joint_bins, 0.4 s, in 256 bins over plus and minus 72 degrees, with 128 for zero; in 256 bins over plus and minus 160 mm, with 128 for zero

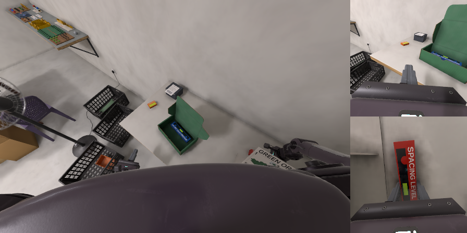R joints -1 71 -51 56 -36 8 15, 219 -623 818, 0 0 -100, 81 -58 0, 39. L joints -32 44 -44 97 42 15 33, 324 214 922, 92 -25 -30, -26 -97 0, 0. Torso joints 939. Base. Head -5 59. Camera 120 -8 1635, 51 -5 -86, -9 -100 0

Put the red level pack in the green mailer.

116 154 133 159 130 130 144 73 128 128 128 128 128 128 128 1 128 128 128 128 128 128
